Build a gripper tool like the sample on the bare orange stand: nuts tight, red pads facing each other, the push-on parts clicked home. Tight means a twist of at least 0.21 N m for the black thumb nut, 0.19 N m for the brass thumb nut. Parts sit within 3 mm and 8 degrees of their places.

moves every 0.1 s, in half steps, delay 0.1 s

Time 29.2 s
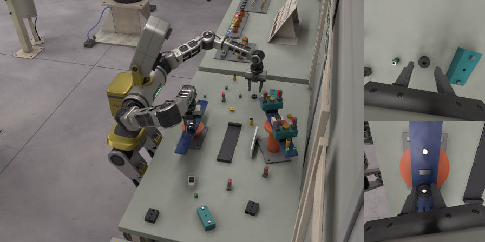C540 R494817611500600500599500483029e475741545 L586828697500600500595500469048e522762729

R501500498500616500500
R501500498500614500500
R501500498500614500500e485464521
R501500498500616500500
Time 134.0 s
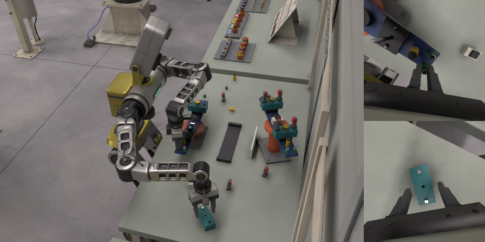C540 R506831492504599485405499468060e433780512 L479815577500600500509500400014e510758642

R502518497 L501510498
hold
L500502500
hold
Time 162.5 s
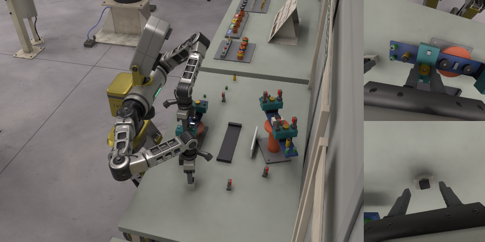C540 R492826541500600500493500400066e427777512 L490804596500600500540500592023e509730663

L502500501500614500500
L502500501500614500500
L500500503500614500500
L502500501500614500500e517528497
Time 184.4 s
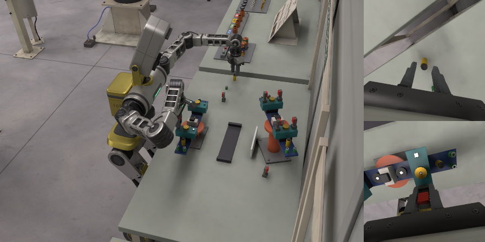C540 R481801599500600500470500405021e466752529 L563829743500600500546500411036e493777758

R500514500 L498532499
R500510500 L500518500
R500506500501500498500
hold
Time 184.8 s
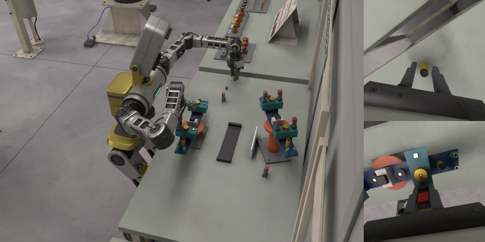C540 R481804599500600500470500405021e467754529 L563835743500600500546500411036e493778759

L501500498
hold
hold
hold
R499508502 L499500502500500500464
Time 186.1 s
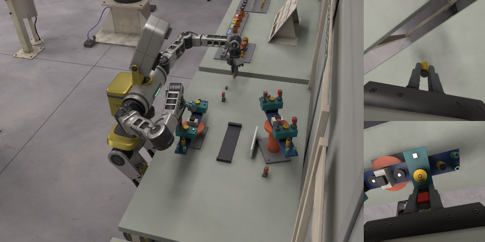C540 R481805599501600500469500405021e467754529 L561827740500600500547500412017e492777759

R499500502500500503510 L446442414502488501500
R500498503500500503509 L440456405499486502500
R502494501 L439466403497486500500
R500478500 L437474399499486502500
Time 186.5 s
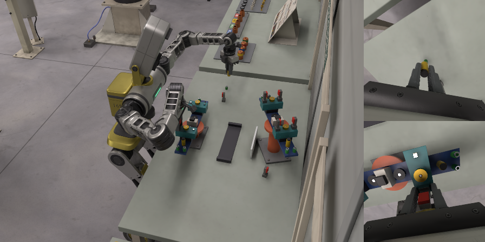C540 R481805600500600500469500405030e467754529 L550814723500600501554501416017e491776760

R500458500 L434480396499486502500
R504434498 L435484395499486502500
R513422492498500499500 L437488396498484503500e545490471
R546448477498504496500 L435492395498484503500e554488465
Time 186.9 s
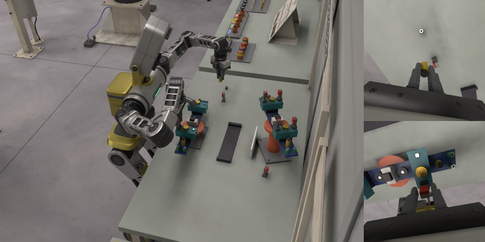C540 R481796599500600500469500405030e466750530 L536809701501600501562501422017e496775756

R582486461499506494500 L435494395499486502500e565486451
R606520448497510490500 L435498395499486502500e570486440
R612540443493512485508 L435500395499486502500e574482428
R612548443493514483500 L436502397499488502500
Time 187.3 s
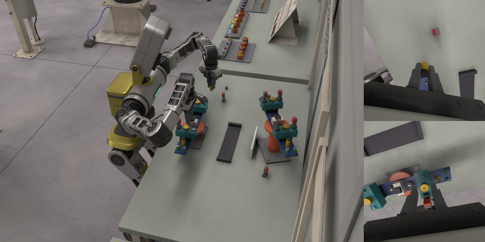C540 R497791592504600499465500406030e465752529 L522807678500600501571501430017e510772746

R614552441493516483500 L440504405499490502500
R615554442493516483500 L455504429498494503500
R614554444490514483500 L471504455498496503500
R612554443490514483500e526518516 L486504478
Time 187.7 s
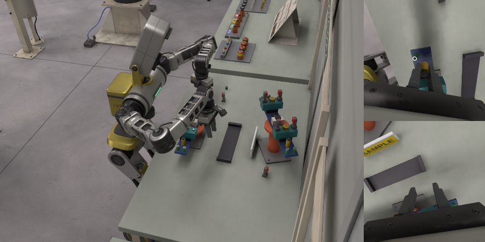C540 R522801579515599492455500411038e468759528 L510808659500600501576501435017e524768728

R612554443490514483500e526522516 L496502492
R612550443490514483500e534524524
R612550443490514483500
R611546442489514485500
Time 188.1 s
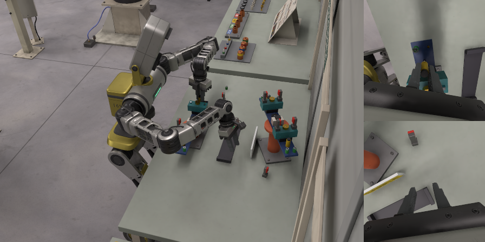C540 R547813567525596483445500416038e475764533 L508808656499600500577501436017e525768725

R604540444490512486500
R579528458494508491500
R551516473496504495500
R527508487
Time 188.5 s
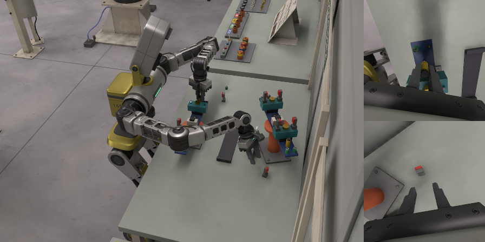C540 R568821555530592475438499422038e484769542 L508808656499600500577501436017e525768724

hold
hold
hold
R510526493501490498500 L500510500
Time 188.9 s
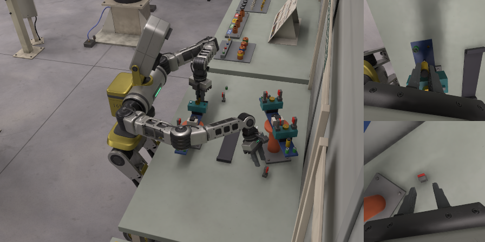C540 R571822553531592474437499422038e486770544 L508808656499600500576501436017e525768724

R520550485501484498500 L498520499
R524564483500488500500 L498522499
R525560486498492499500 L500518500
R517544490 L500514500
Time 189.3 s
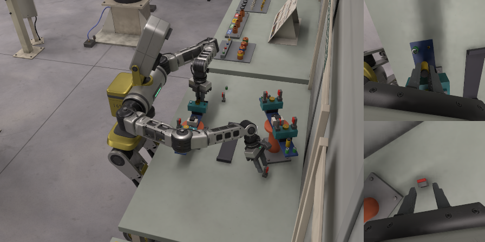C540 R575831551533592477444500417038e487775545 L508811656499600501576501436017e526770725

R509524494 L500510500
R502510497500500500500 L500506500
R500502500
hold
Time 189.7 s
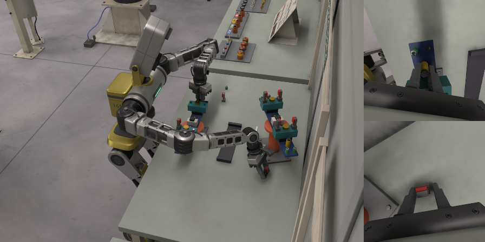C540 R577838549534591478445500416038e488779547 L508814656499600500576501436017e526771725

hold
R500500500500500500462 L500508500e499498502
L500516500e499502502
L500520500e499506504
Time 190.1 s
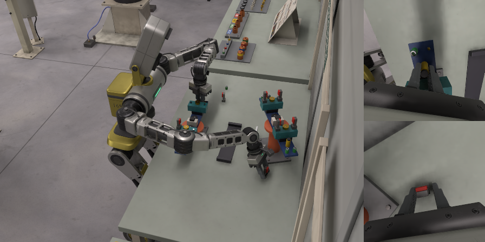C540 R577838549534591478445500416023e488779547 L508814656499600500577501436017e526771725

R500498500 L500526500
R502482501 L500526500
R500462500500494500500 L500524500
R490434510500474500500 L500514500
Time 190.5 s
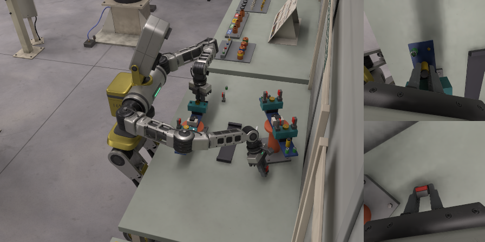C540 R577835550534591478446500416021e488778547 L508815656500600500576500436017e525771725

R476414520502452501500 L500504500
R465416529502430501500 L500502500
R454432536500414500500 L500502500500500500510
R446444540499410502500 L500500500
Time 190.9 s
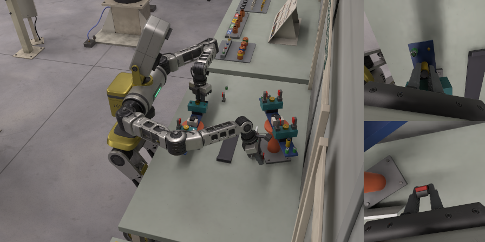C540 R571818554541591494485500401021e481771538 L508815656500600500576500436017e525771725

R440452543500408503500 L500496500
R436460545502406501500 L500480500
R430464546502406501500 L502464501
R427468546502408501500 L512458518
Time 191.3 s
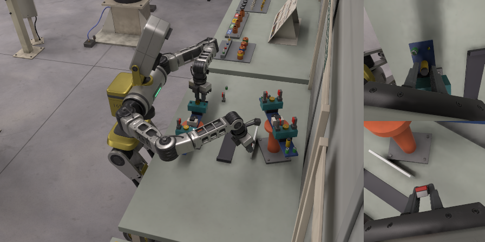C540 R557808564535591521552499415021e472770529 L508812656500600500576500436027e525770725

R425472547502408501500 L526464543
R423478546500406503500e497498498 L545488571500504500500
R421480545499406502500e505492503 L559512594500506500500
R421482545500406500500 L563530604502506501500
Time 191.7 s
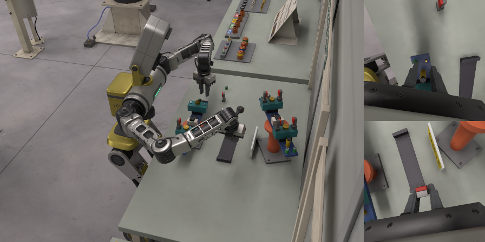C540 R538801575510592539597499477021e469769526 L518808671500600500575500434027e515771741

R420484543502406501500 L563538604500506500506
R419486541500406503500 L563540601501506498500
R419490538500408503500 L563542601501508498500
R420492536500408503500e516480516 L564544603501508498500
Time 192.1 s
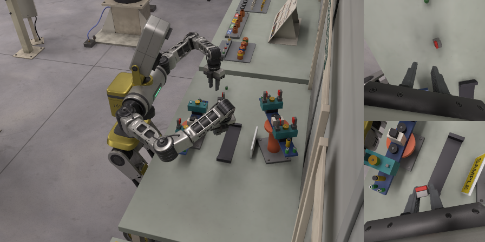C540 R521798583482592536589499546021e471770528 L531816693499600500571500430033e498776756

R420494536499408502500e510454517 L564544600501506498500
R420496536499412502500e506448516 L562542599501506498500
R424500534500422503500e504454515 L557538592501506498500
R439502527500446503500e502468511 L544528569
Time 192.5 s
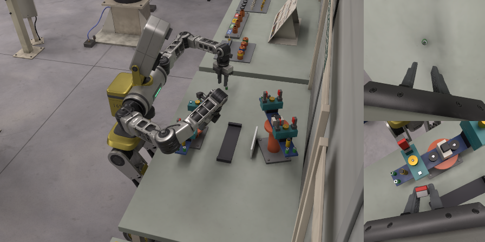C540 R505797590465592519548500588021e473762531 L543824713499600500569500427033e490777760

R456502520502472501500 L530518544
R477502511 L515508520
hold
hold
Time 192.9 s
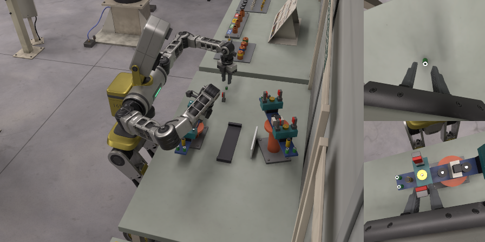C540 R497797594461591513531499595021e473758532 L549827721500600500568500427033e488777761

hold
hold
L501500498
hold
L501500498
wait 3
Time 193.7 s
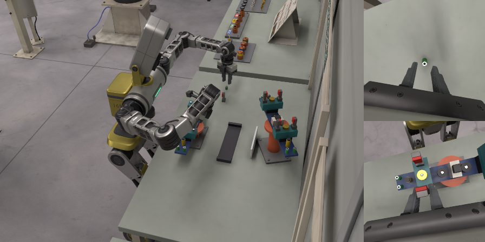C540 R497797594461591513531499595021e473758532 L549827721500600500568500427033e489777760

R500510500 L500518497
R500518500498498499500 L500536497
R500522500 L500544497
R500520503 L498542499
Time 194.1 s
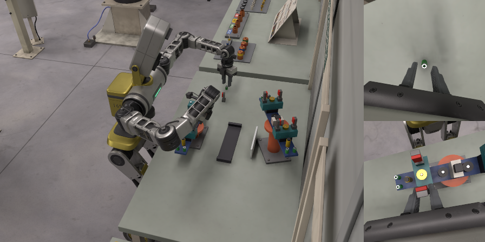C540 R497800594462592512530500595021e473759532 L549832720500600500568500427033e489777760

R500514500 L500532500
R500510500 L500518500
hold
L500502500
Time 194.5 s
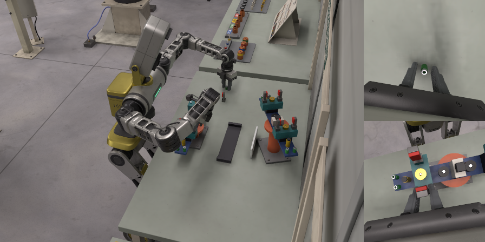C540 R497803594462592512530500595021e473761532 L549838720500600500568500427033e489778760

hold
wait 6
R500508500 L500500503500502500468
R500518500
R500522500 L500500500
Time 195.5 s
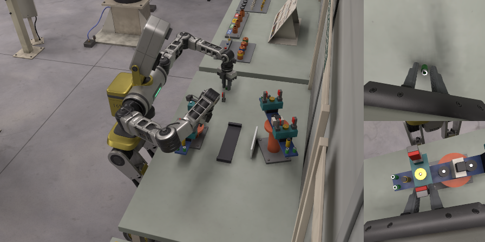C540 R497803594462592512530500595021e473761532 L549838721500600500567500426015e489778760

R500528500 L501498498
L501482498
L499460494
R502514501 L489432475500504500500
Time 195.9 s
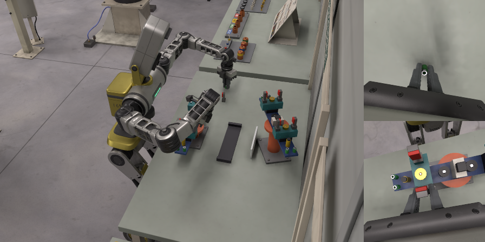C540 R497804594461591512530500595021e473762532 L548835720500600500567500426014e489778760

R502504501 L475412453502508501500
R502502501501502498500 L458418428502512501500
R502502501501502498510 L446434410499514502500
R502502501500502500509e498498499 L440452398499514502500e545488475
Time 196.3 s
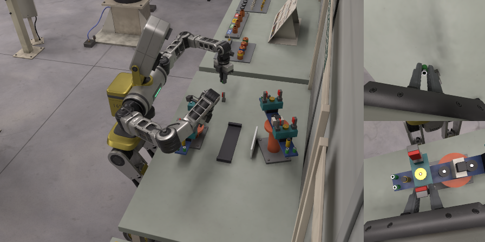C540 R497804594462591512530500595021e473762532 L541818708501600501562500421014e491777759

R502498501e499490502 L438466394500514503500
R500478500 L436478390500514503500
R500456500 L434486389499514502500
R499428494500500497500 L435494392499514502500
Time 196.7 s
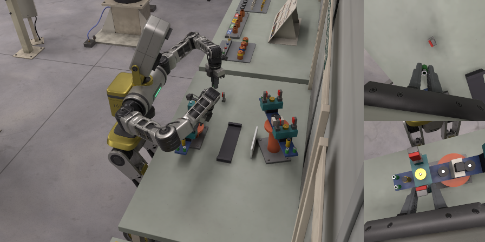C540 R498801594462591513531500595030e473760532 L528811685500600501553501415014e503774752

R498412482500502497500e478442504 L438500397499514502500
R495436445497506490500e449452478 L453504422
R491474405494510484500e418472453 L469504451499504502500
R488510383492512480500e404500441 L484504474
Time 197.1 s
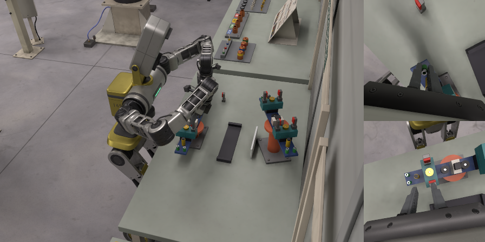C540 R497786585467594512534500594030e467751531 L516811666500600501546501411014e518772737

R488528376490514476520e403528440
R489538374487516476500e401540446
R489542374487516476500
R490542377487516476500
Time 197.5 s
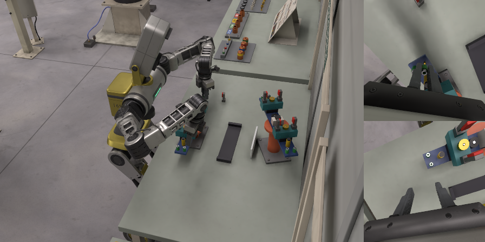C540 R494792558486599508544499590050e445755518 L515811664500600501546501411014e520772734

R491538385485514480500
R492526411488510486500
R494514444495504494500 L500500500
R498506472
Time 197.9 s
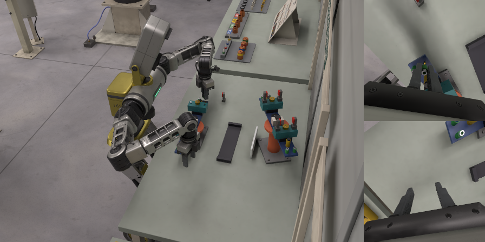C540 R492799536499600501552500585050e428764513 L515811664500600501546501411014e520772734

R501502491498500499500
hold
hold
L502510501
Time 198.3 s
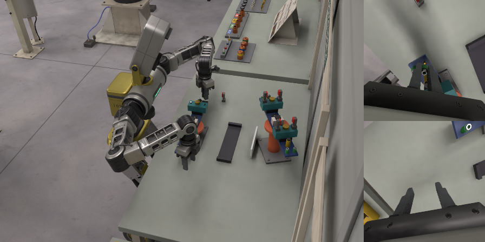C540 R492799534500600500552500585050e426765513 L515811664500600501546501411014e521772734

L503520500
L500522500
L500520500
L500516500
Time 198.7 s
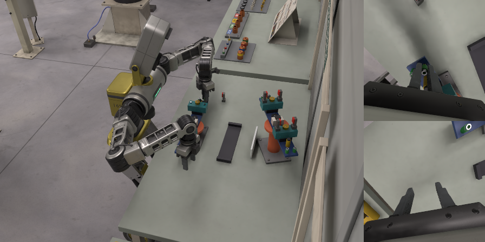C540 R492799534500600500552500585050e426765513 L515815664500600501546501411014e520774734

L500510500
L500504500
hold
hold
L500510500
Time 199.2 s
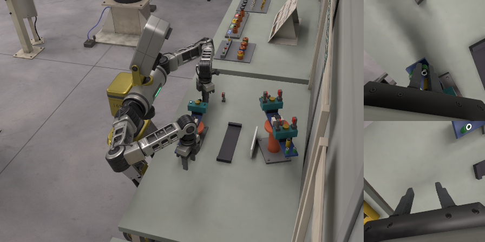C540 R492799534500600500552500585050e426765513 L515817664500600501546501411014e520775734

L500518500
L500520500
L500526500499500502500
L502526501
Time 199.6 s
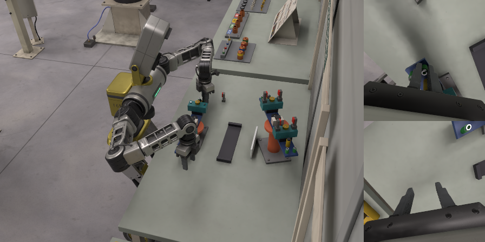C540 R492799534500600500552500585050e426765513 L515818664500600501546500411014e520775735

L502522501
L502508501
L502498501
L500496500
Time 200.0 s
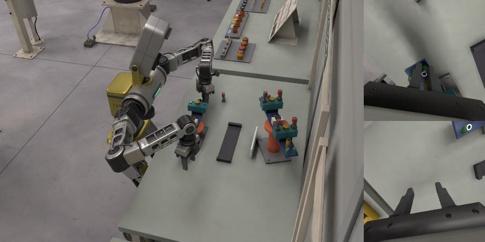C540 R492800534500600500552500585050e426766513 L515819664499600500546500411014e520776735

L500496500500500500510
hold
L502494501
hold
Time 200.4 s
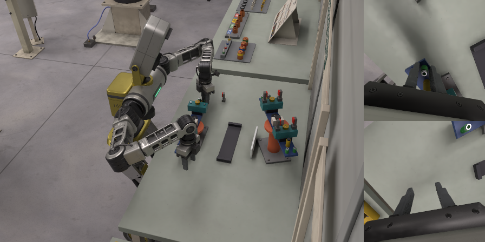C540 R492799534500600500552500585050e426765513 L515818664499600500546500411024e520776735

L500498500
L500486500
L502470501
L509454511500508500500
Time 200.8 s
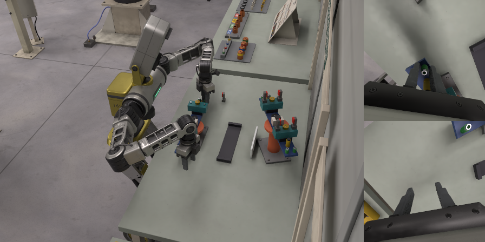C540 R492799534500600500552500585050e426765513 L515817664499600500546500411024e520775735

L524450525500518500500
L543478546500532500500e469496539
L559514565500546500514e455514556
L566538572501552498500e450522556
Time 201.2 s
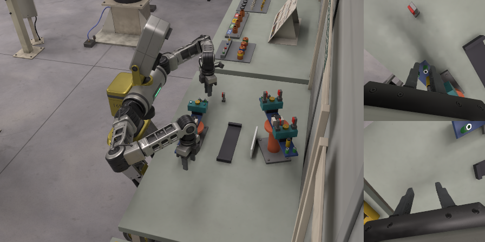C540 R492800534500600500552500585050e426766513 L521808670499600500533500406024e516772739

L568548571501556498500e456520545
L566550567501554498500e462516536
L558548564501548498500
L542534547501532498500
